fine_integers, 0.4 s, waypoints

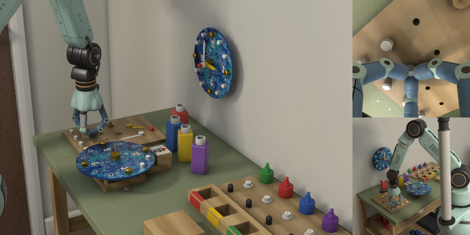R 369 188 19, 1 0 -100, 40 -92 0, 6, tips 0 -13 133, 10 6 133, -8 5 133. Base. Camera -145 -1325 779, 43 81 -41, 88 -47 1
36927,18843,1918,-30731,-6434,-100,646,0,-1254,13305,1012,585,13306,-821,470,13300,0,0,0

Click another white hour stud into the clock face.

36865,18576,3723,-30700,-6422,-88,0,0,-631,13007,125,81,12797,-200,64,12732,-47,-30,0
